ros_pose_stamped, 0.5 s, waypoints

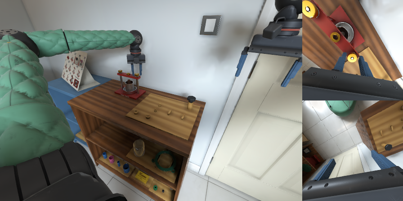R 639 62 1109, 0 0 -100, 0 100 0, 110. L 644 668 970, -1 0 -100, 79 -61 -1, 38. Camera 126 65 1262, 62 57 -54, 68 -74 0
right_pose: {position: {x: 0.6390, y: 0.0615, z: 1.1095}, orientation: {x: 0.000, y: -1.000, z: 0.001, w: 0.001}}
right_gripper: {position: 0.1100}
left_pose: {position: {x: 0.6437, y: 0.6680, z: 0.9700}, orientation: {x: -0.898, y: -0.441, z: 0.006, w: 0.001}}
left_gripper: {position: 0.0379}

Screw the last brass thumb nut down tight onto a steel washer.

right_pose: {position: {x: 0.6386, y: 0.0619, z: 1.1097}, orientation: {x: 0.000, y: -1.000, z: 0.002, w: 0.001}}
left_pose: {position: {x: 0.6434, y: 0.6686, z: 0.9699}, orientation: {x: -0.798, y: -0.603, z: 0.009, w: 0.004}}
left_gripper: {position: 0.0139}
